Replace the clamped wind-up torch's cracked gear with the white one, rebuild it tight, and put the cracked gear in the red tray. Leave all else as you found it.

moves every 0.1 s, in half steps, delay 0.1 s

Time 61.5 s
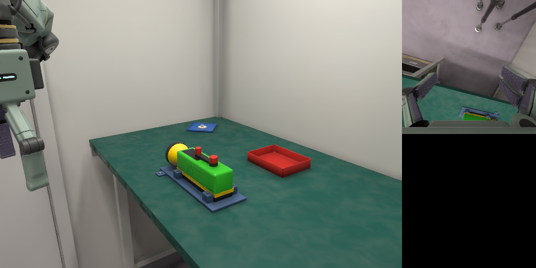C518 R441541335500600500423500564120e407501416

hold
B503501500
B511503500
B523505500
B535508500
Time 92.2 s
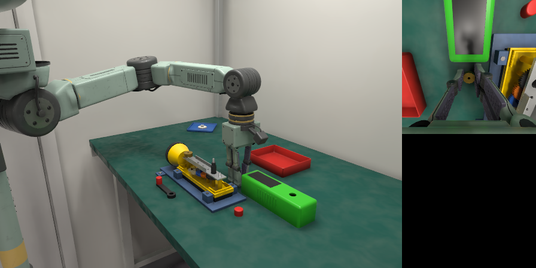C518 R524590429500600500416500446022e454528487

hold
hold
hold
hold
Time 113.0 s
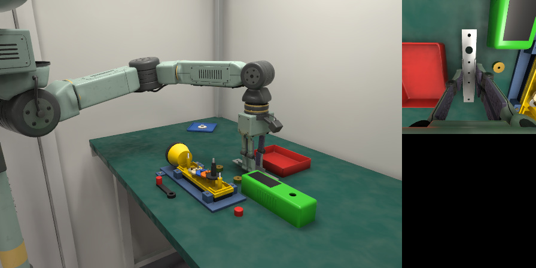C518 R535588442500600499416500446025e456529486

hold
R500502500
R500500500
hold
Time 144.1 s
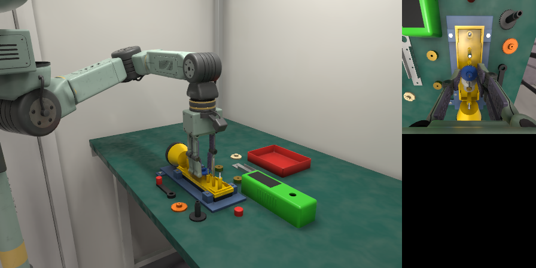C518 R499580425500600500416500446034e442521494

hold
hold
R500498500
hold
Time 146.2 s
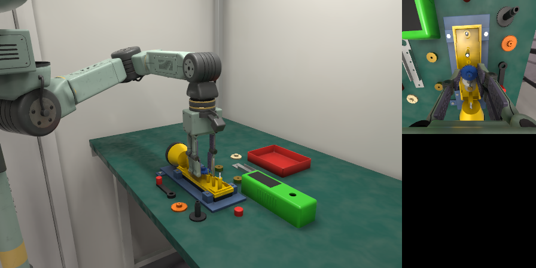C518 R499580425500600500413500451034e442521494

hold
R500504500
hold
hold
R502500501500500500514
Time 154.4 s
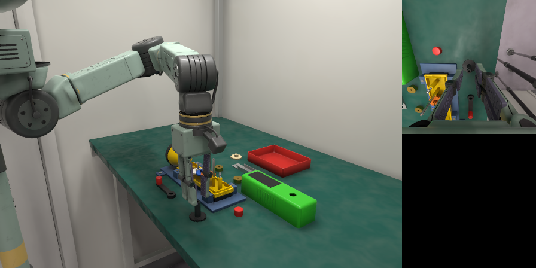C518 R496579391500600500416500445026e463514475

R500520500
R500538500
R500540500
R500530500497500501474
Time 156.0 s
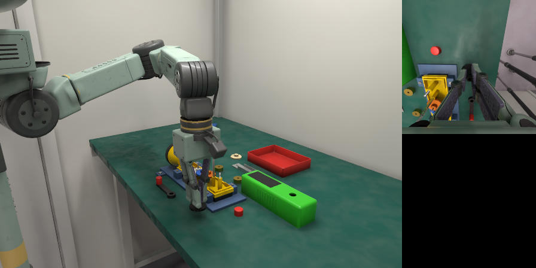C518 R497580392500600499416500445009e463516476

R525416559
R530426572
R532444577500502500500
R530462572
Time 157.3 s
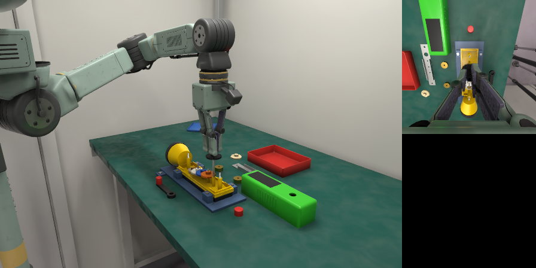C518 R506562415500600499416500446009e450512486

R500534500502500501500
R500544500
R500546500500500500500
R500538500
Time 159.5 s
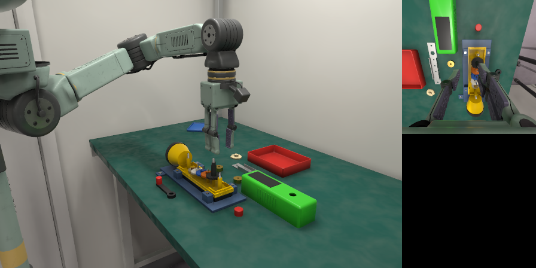C518 R512563420500600500416500446038e450513486

R566552561
R566554561
R563560557
R557562552
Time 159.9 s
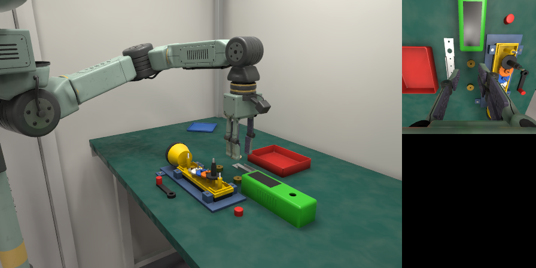C518 R526573433499600499416499446038e453520486

R540558537
R522548519
R509528509
R503510504
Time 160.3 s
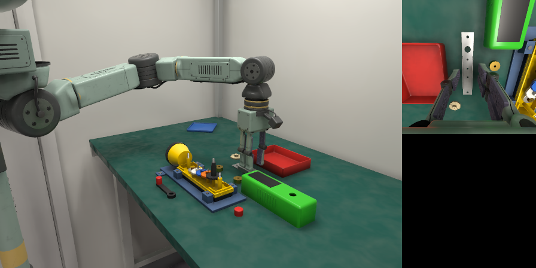C518 R535585441499600499416499446038e456526485

hold
hold
R500516500e501518503
R500528500500502500477e501520503
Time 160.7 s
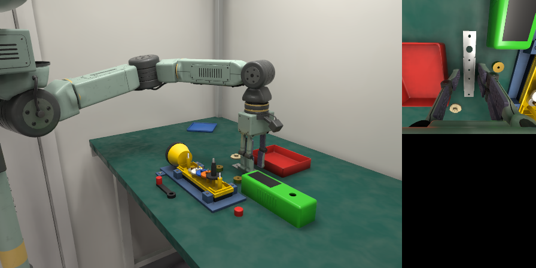C518 R535586442500600500416500446038e456527486

R498526499e502512501
R500512500e496504503
Re500502500
R500502500
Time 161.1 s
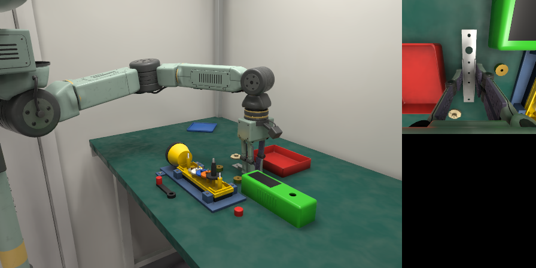C518 R535590441500600500415500447025e456530486

hold
hold
R496474498
R491446496
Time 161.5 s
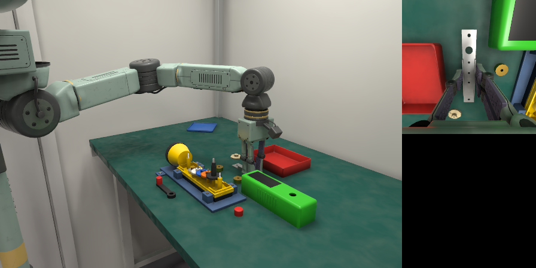C518 R535590441500600500415500447025e456530486

R473420487
R455414478
R437422470
R422436465
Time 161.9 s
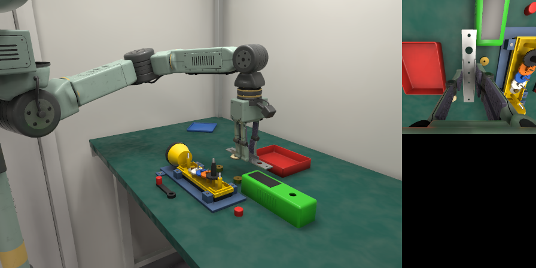C518 R528574438501600500415500447025e453522487

R411448459
R409456458
R410466457
R419478461e473490514
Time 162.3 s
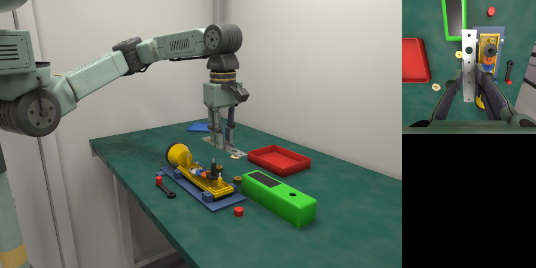C518 R510564430501600500415501447025e445515490

R442502472
R466522484
R486522493
hold
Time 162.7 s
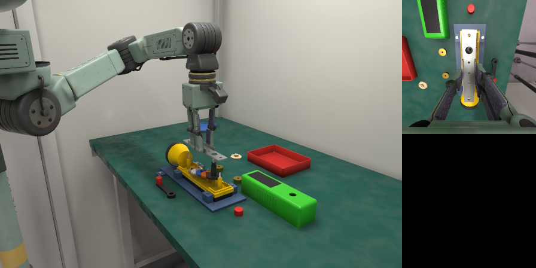C518 R499565425500600500415500447025e441514493

hold
hold
R500518500
R500534500
R502534501
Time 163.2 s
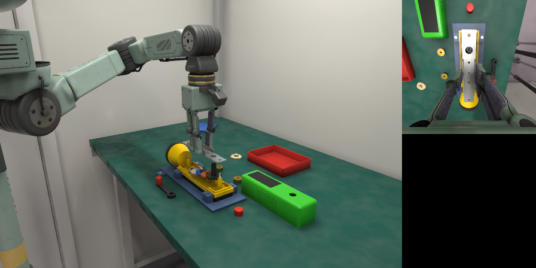C518 R499567425500600500415500447025e441516493

R502518501
hold
hold
hold
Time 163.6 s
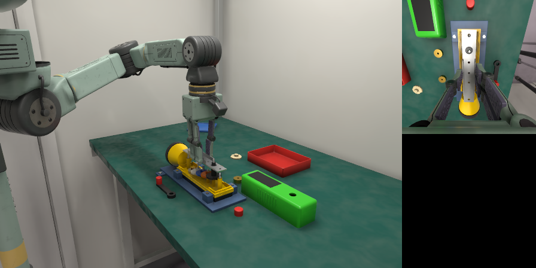C518 R499571425500600500415500447025e441517494

R500516500
R500530500
R501528498
R501516498501498498514
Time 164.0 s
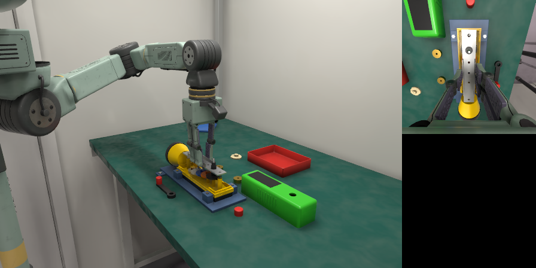C518 R499575425500600500415500447025e441519494

R500506500
R500502500500500500500
hold
hold
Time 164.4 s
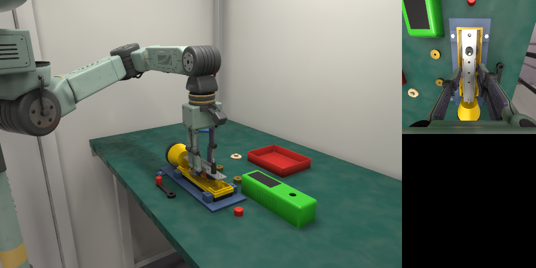C518 R499576425500600500416500446038e441519494

hold
R499476502
R502456505500500500497
R513462524
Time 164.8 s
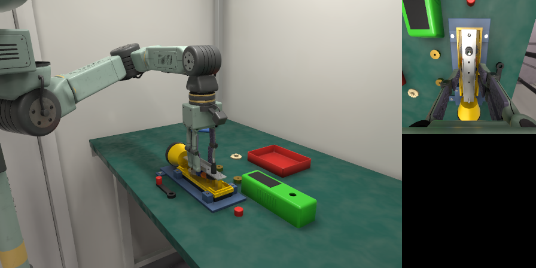C518 R499573425500600500416500446039e441517494

R525486545
R537512571
R545530582
R545548582
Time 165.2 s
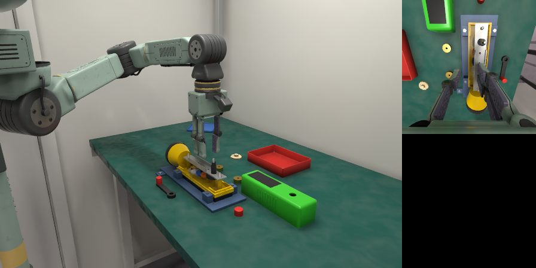C518 R504571433500600500416500446036e439518495

R537560567
R522560542
R510554520
R503530504
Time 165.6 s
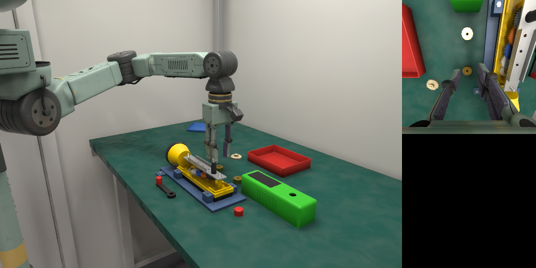C518 R511582447499600500416499446036e437525498

hold
hold
R500500500
R500502500
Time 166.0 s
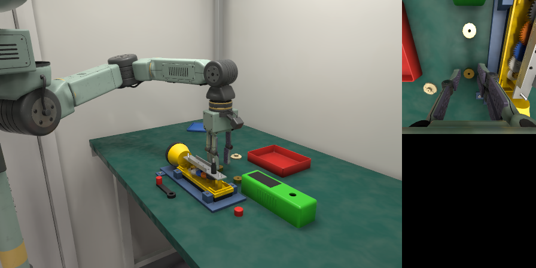C518 R512586448500600500416500446036e437527498

R500510500
R500518500500500500477
R500516500
R500508500
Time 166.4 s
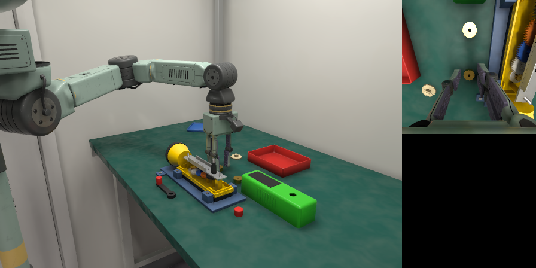C518 R512588448500600500416500446033e437528498

hold
hold
R495472497
R485440495500494500500
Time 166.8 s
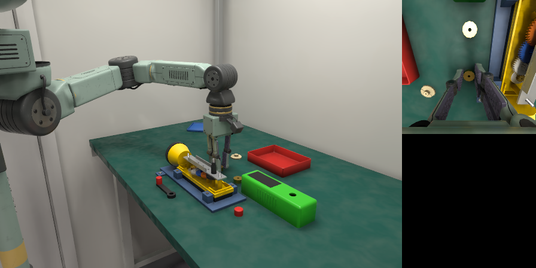C518 R512588448500600500416500446024e437528498

R459418485500474500500
R435416473500452500500
R424416470500434500500
R425426471497432501500
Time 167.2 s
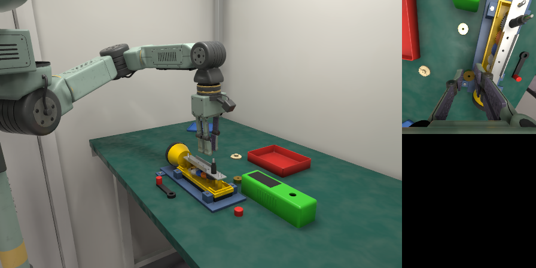C518 R502572444501600501430501428023e431519499

R438454477497450501500
R457490484499474502500e479490503
R480524490499490502500
R495542497
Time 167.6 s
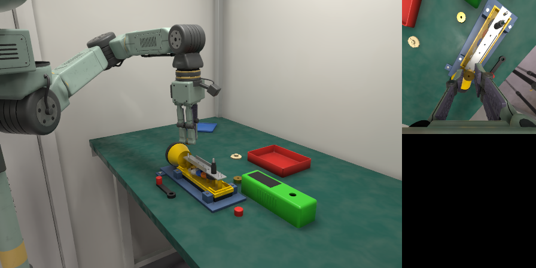C518 R491565440501600500455501411023e423511499

R500534500
hold
hold
hold
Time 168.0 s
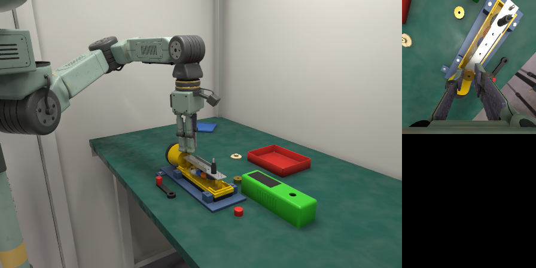C518 R491570440500600500455500411023e423514500

R500510500
R500520500500508500500
R498518499500546500500
R498506495500580500510
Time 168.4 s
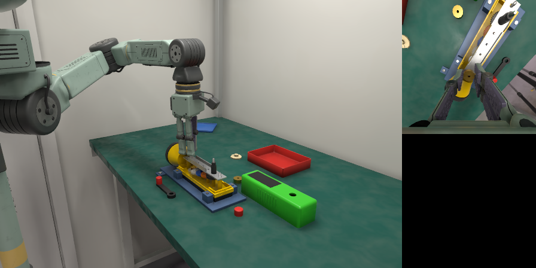C518 R491573440500600500451500413023e423515500

R502502487500566500503
R505502480
R511500487
R511500505
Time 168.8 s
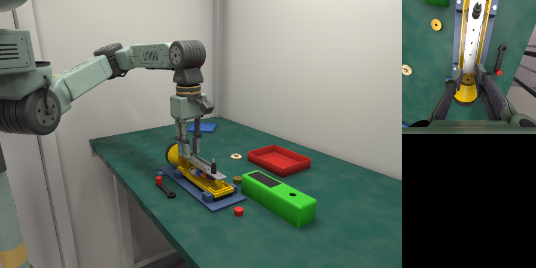C518 R491573437500600500423500436026e426519501

R492500530500500500500
R470500543
R469500532
R480500504
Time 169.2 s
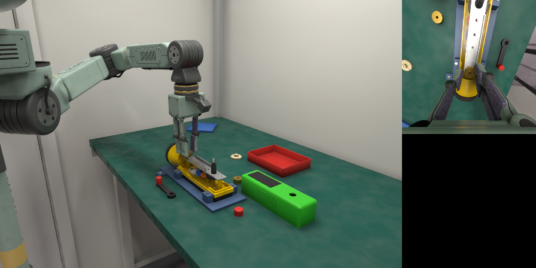C518 R488573443500600499423500436026e420520503

R508500475
R529500458
R531500468
R519500493
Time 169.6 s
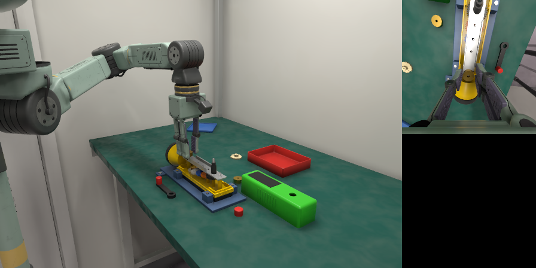C518 R491573438500600500423500436026e425519501

R493500528
R470500543
R469500532
R482500505
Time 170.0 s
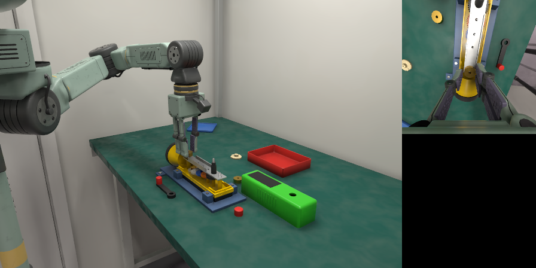C518 R488573442500600499423500436027e422519502

R509500473
R530500457
R531500468
R518498495
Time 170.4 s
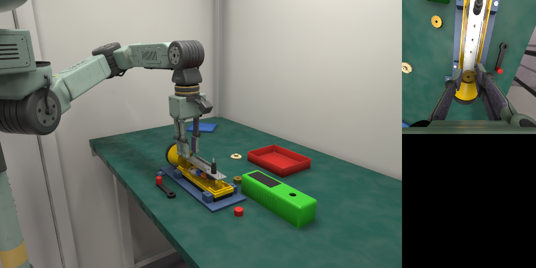C518 R491573437500600500423500436026e425518501

R491500529
R470500543
R469500532
R482500505
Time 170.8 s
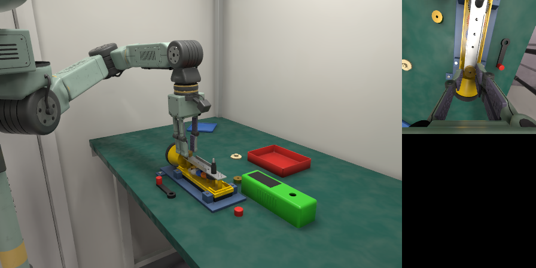C518 R488573442500600499423500436027e422519502

R509500473
R530500457e558498481
R531500468
R519500493
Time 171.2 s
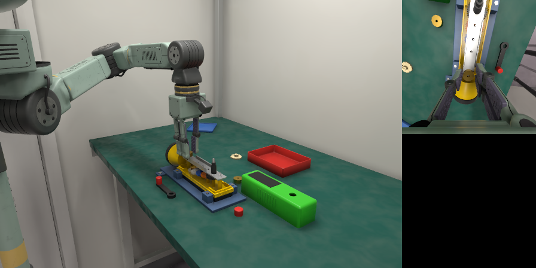C518 R491573438500600500423500436027e425519501

R491500527
R470500543
R468500534
R480500504
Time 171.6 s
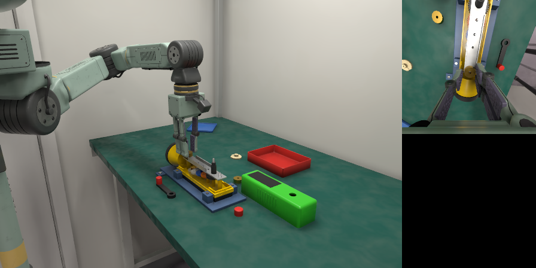C518 R488573443500600499423500436026e420520503

R509500473
R530500457
R531500468
R518500495
